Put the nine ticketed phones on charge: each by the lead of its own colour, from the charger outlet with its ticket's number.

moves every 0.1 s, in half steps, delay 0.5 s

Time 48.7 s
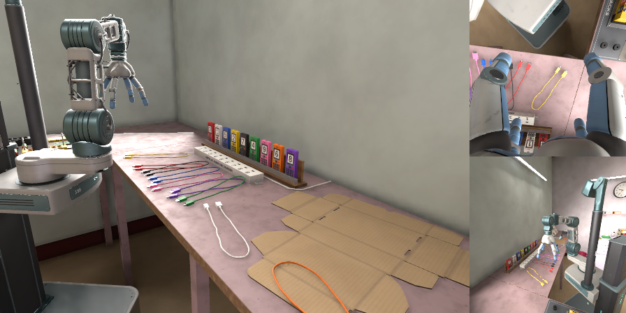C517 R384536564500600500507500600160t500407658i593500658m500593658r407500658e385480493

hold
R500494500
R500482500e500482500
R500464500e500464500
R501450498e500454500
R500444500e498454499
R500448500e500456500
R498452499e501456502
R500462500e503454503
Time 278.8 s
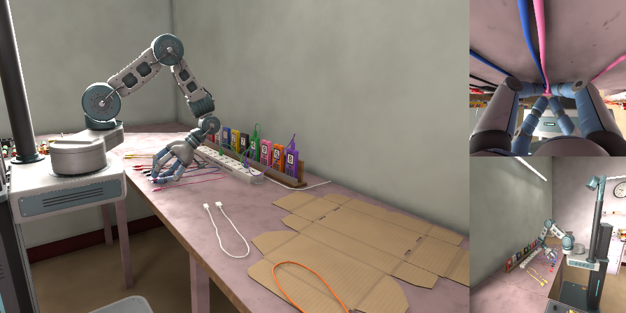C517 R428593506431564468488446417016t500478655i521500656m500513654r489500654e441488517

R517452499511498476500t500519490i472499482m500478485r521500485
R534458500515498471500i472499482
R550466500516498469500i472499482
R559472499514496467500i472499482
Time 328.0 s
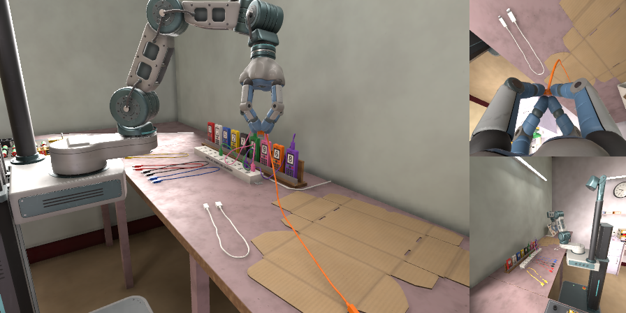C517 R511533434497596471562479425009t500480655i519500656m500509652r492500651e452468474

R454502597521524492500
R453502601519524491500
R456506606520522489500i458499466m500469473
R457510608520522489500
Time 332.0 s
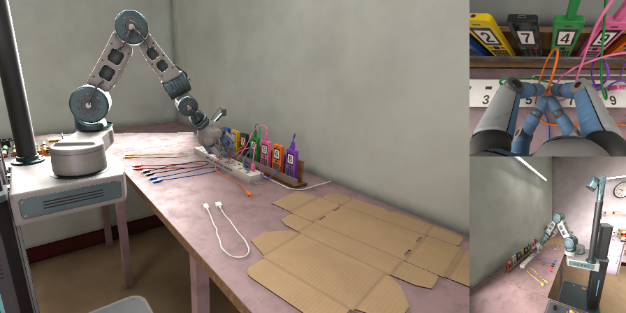C517 R489584543552578533493543410010t500480655i519500656m500509652r492500651e417473507

R501518498t500528482i458500467m500468473r531500473
R500518500t500531478i455500461m500465467r534500468
R500518500t500533477i453500459m500463465r536500466
Ri453500458
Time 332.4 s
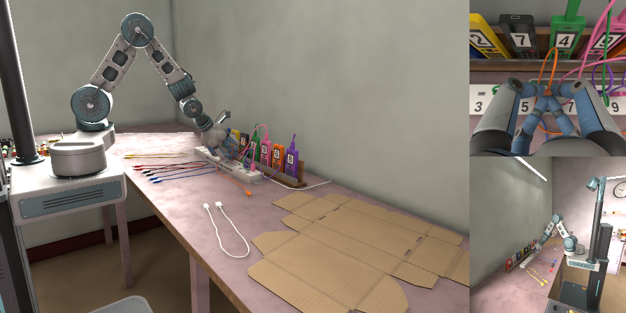C517 R492586544552579533493542410010t500480655i519500656m500509652r492500651e421475508

hold
hold
R500520500
R500526500
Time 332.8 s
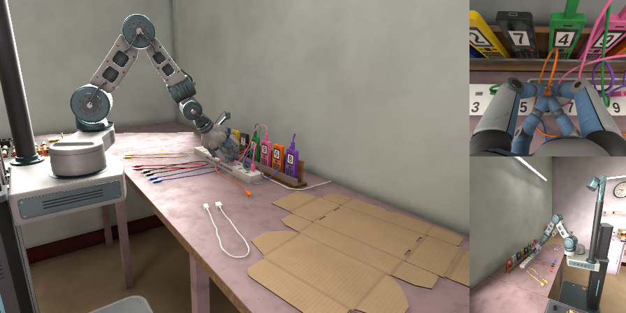C517 R492587544553578533494543410009t500480655i519500656m500509652r493500651e422475508

hold
R502524501
hold
R502518501
hold
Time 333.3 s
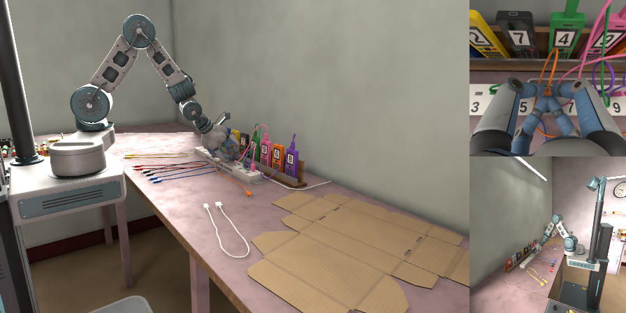C517 R492587544553578534494543410009t500481655i519500656m500509652r493500651e422476508

hold
R500522500
R500528500
hold
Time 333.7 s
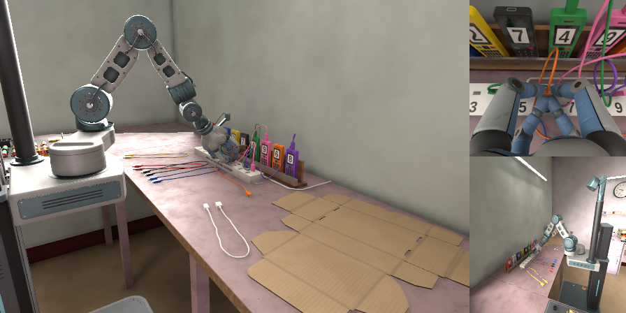C517 R492588544553578534494543410009t500480655i519500655m500509652r493500651e423476508

hold
R502518501
R502510501
R502502501
R500494500
R500494500
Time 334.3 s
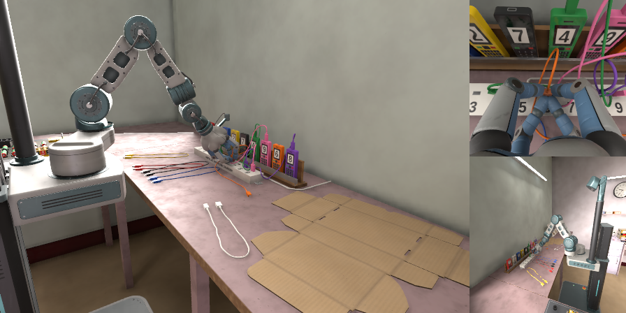C517 R492588544554577534494544410009t500480655i519500655m500509652r493500651e424476508

hold
hold
R500500500t500529480i457500464m500467470r532500471
R500504500t500517491i473500483m500483488r515500489
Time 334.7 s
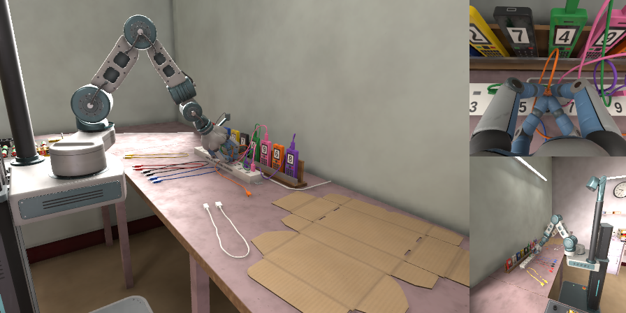C517 R492588544553578533494543410009t500480655i519500655m500509652r493500651e423476508

Rt500501500i497500498m500507502r491500503
R498504499t500494503i506500502m500516506r482500507
R495502496t500494503i507500502m500516506r483500506
R488498492t500495502i506500502m500516506r486500505
R474492484t500496501i505500501m500516505r487500505
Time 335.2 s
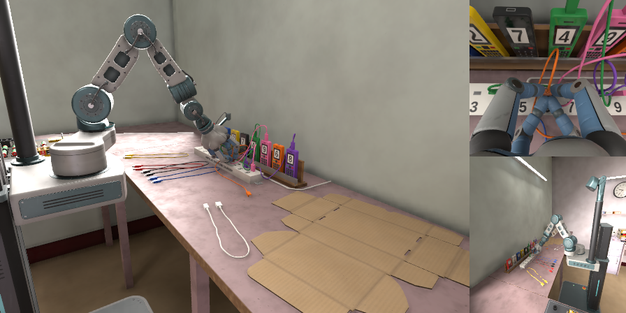C517 R492588544552579533493542410009t500481655i519500655m500509652r493500651e422476508

R462486474501500502500t500498500i501500500m500515504r487500504
R458478465501498504500t500501499m500513503r490500503
R464472460498494508500i498500500m500507502r497500501
R482474455492486512500m500497500r502500500
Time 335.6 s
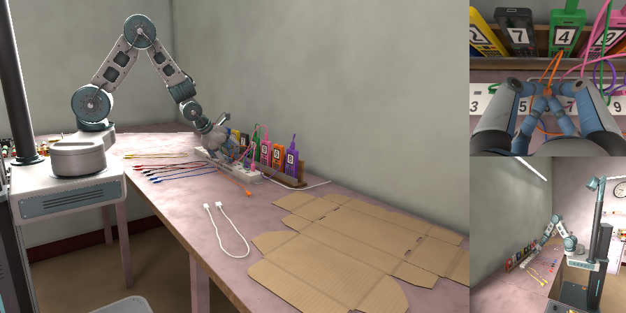C517 R492587544553578533494543410021t500476657i523500657m500516654r485500654e422475508

R499480454488478517500t500501500i499500500m500493499r504500499
R514484452486474519500m500493498
R521486452483472520500
R525488453482472520500
